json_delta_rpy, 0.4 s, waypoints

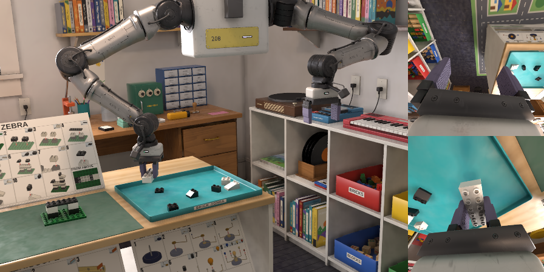R 199 -365 864, 0 0 -100, -42 -91 0, 30. L 393 192 1039, 0 0 -100, 0 -100 0, 94. Base. Camera 1779 -664 1379, -93 29 -24, 31 95 -4

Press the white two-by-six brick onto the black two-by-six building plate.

{"right": {"position": {"x": 36.6, "y": -161.0, "z": 12.6}, "rotation": {"roll": -0.1, "pitch": -0.1, "yaw": -27.7}, "grip": 0.02}}
